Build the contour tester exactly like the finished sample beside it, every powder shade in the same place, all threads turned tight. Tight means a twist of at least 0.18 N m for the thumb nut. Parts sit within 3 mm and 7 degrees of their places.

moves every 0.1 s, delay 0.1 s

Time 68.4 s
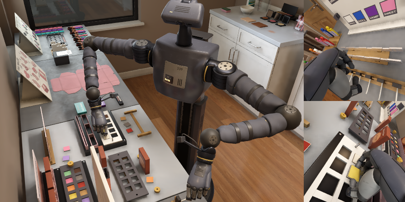C534 R438748534499600500538500407016t517525606i518568607m506545565r490541558l478541552e416656620 L540715410500600500541500591010t517471606i517435608m506456574r490460566l478461559e629657453

Rt500498500i500502500
Rt499497500i500503500
hold
hold
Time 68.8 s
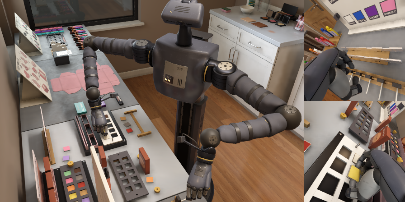C534 R438748534499600500538500407019t517524606i518570607m506545565r490541558l478541552e416656620 L540715410500600500541500591010t517471606i517435608m506456574r490460566l478461559e629657453

R499498500
R499494500t500499500
R496487498m500499502r500500502l500499502
R490481494m500499505
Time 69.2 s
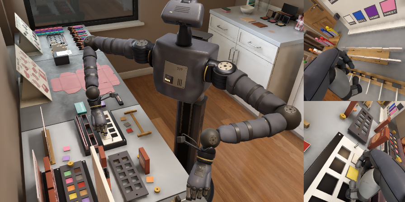C534 R438746534499600500538500407021t517522606i517571607m506545565r490541558l478541552e417655621 L540715410500600500541500591010t517471606i517435608m506456574r490460566l478461559e629657453

R478480487m500500506r500499506l500498505
R464485481500501500500m500500506
R455491476i499501500m500500504r500499505l501499504
R453498474r500500502
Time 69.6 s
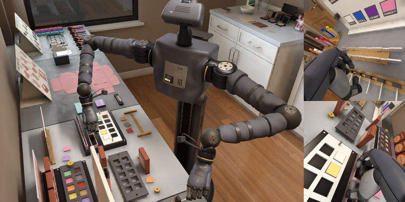C534 R428739529499600500537500407021t517522606i517571607m506544571r490540563l478539557e416654620 L540714411500600500541500591010t517471606i517435608m506456574r490460566l478461559e629657453

R453503475m500500501r500500502e488500469
R454507476500501500500i500500501m500500501r500500501l500500501e489503465
R455512476500501500500
R458519477
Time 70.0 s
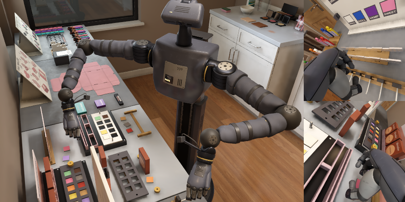C534 R405740516500600500536500407021t517522606i517572608m506544574r490540566l479539559e411655607 L540715410500600500541500591010t517471606i517435608m506456574r490460566l478461559e629657453

R466523482500501500500
R480525490
R491519497
R498508500
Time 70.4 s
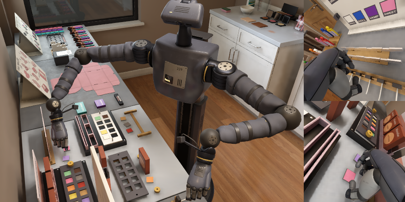C534 R393750509501600500536500407021t517522606i517572608m506544574r490540566l479539559e409662593 L540715410500600500541500591010t517471606i517435608m506456574r490460566l478461559e629657453

hold
hold
hold
R499504500500500501500t500497501i500503500
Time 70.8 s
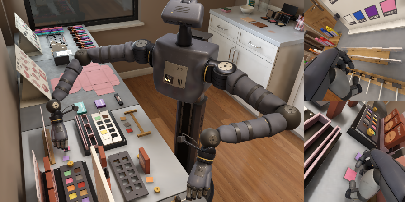C534 R392751509500600500536500407021t517522606i517572608m506544574r490540566l479539559e409664592 L540715410500600500541500591010t517471606i517435608m506456574r490460566l478461559e629657453

R499509500
R500512500t500498500
R500513500
R500509500
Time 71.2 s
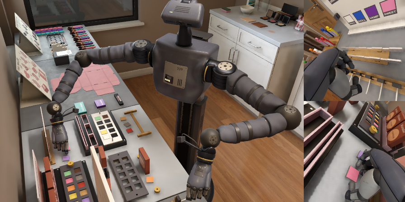C534 R392755509500600500536500407025t517519607i517575608m506544574r490540566l479539559e410665591 L540715410500600500541500591010t517471606i517435608m506456574r490460566l478461559e629657453

hold
hold
hold
Rt500508500i500492501
Rt500503500i500499500
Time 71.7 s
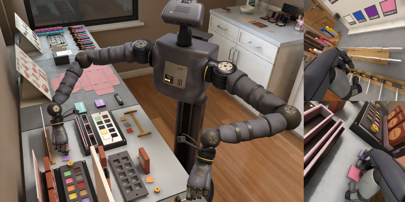C534 R392757509500600500536500407025t517519606i517574607m506544574r490540566l479539559e410667591 L540715410500600500541500591010t517471606i517435608m506456574r490460566l478461559e629657453

Rt500503499i500497499m500500498r500500498l500501498
Rt500502499i500497499m500500497r500500497l501500497
Rm500500497r500500497l501501497
Rt500502500m500500497r500500497l501501497
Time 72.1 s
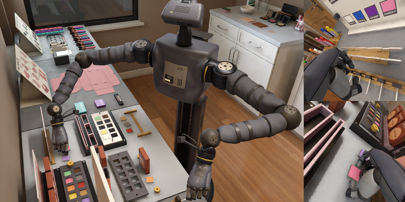C534 R392757509500600500536500407018t517524606i517570606m506544572r490540564l479539558e410667591 L540715410500600500541500591010t517471606i517435608m506456574r490460566l478461559e629657453

R501495501t500503500i500497500m500500497r500500497
R501484502m500500497r500500497l500500498
R506472508t501504499m500500497r500500497l500500498e499482518
R515464518i501496499m500500497r500501498e501475531
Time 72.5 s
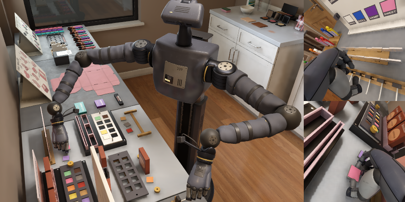C534 R393755510500600500536500407017t516525606i517569607m506544569r490540561l479540555e410665592 L540715410500600500541500591010t517471606i517435608m506456574r490460566l478461559e629657453

R524465528500499500500m500500497l500501499e505477541
R530473536m500501498r499501499l500501499e510483547
R533482540500499499500
R534489541500498499500
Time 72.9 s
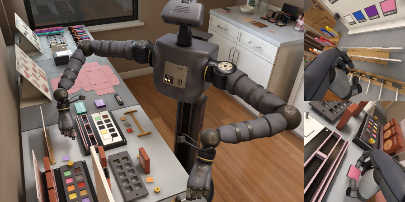C534 R402740521499600500536500407016t517525606i518568607m506544565r490541559l479541553e412655610 L540715410500600500541500591010t517471606i517435608m506456574r490460566l478461559e629657453

R535494541r500501499
R535498542
R534504541500499499500
R533512540500498499500
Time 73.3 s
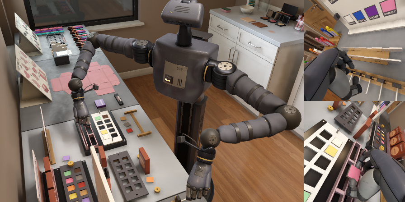C534 R417737540499600500538500407016t517525606i518568607m506545564r490542558l478541552e421653630 L540715410500600500541500591010t517471606i517435608m506456574r490460566l478461559e629657453

R527518532
R516523519
R506519508
R501509502501500500500
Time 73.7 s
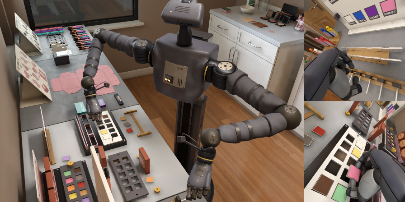C534 R429744553500600499539500408016t517525606i518568607m506545564r490542558l478541552e428651638 L540714411500600500541500591010t517471606i517435608m506456574r490460566l478461559e629657453

R500502500
hold
hold
R499501499
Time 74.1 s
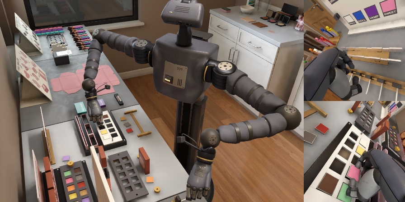C534 R429746554500600500539500408016t517525606i518568607m506545564r490542558l478541552e427651638 L540715410500600500541500591010t517471606i517435608m506456574r490460566l478461559e629657453

R498503499
R499504500
R500503500
hold
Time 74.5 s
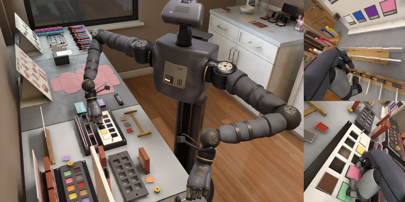C534 R429747554500600500539500408016t517525606i518568607m506545564r490542558l478541552e426651637 L540715410500600500541500591010t517471606i517435608m506456574r490460566l478461559e629657453

hold
R500501500t500502499i500497499
Rt500501500i500499500
Rt500499500i500501500
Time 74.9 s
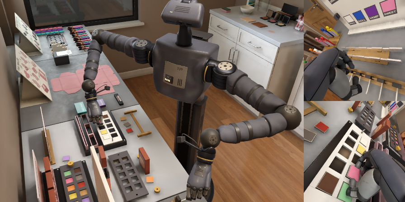C534 R429748554500600500539500408016t517525606i517568607m506545564r490542558l478541552e426651637 L540715410500600500541500591010t517471606i517435608m506456574r490460566l478461559e629657453

Rt500498500i500502500
Rt500497500i500503500
hold
R500500500
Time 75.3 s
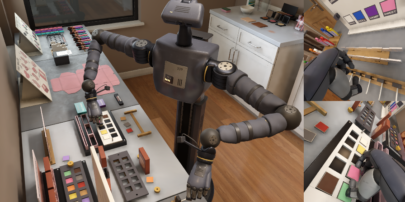C534 R429748553500600500539500408020t517524606i517571607m506545564r490542558l478541552e426651637 L540715410500600500541500591010t517471606i517435608m506456574r490460566l478461559e629657453

R500496500
R500492499t500498500
R497486494499501500500t499499500m500499503r500500502l500500502
R493482488m500499505
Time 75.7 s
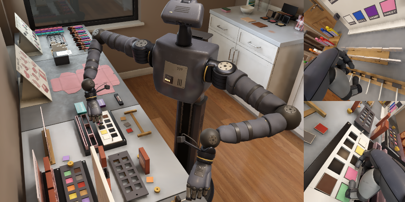C534 R429745553500600500539500408022t517522606i517572607m506545565r490542558l478541552e427651637 L540715410500600500541500591010t517471606i517435608m506456574r490460566l478461559e629657453

R486484475500502500500i499500500m500499507r500498506l500498505
R480487462500503500500m500500506r500499505
R476492456500504500500m500500504r500499505l501499504
R476496456500504500500r500500502
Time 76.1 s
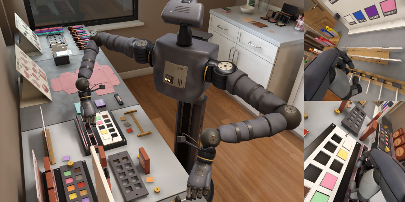C534 R422738540500600500536500407021t516522606i517572607m506544573r490540564l478539557e423652632 L540714411500600500541500591010t517471606i517435608m506456574r490460566l478461559e629657453

R477499457500503500500m500500501r500500502e479505461
R477500457500503500500l500500501e481502459
R476503457500504500500e484502458
R476506457499504500500e487505457
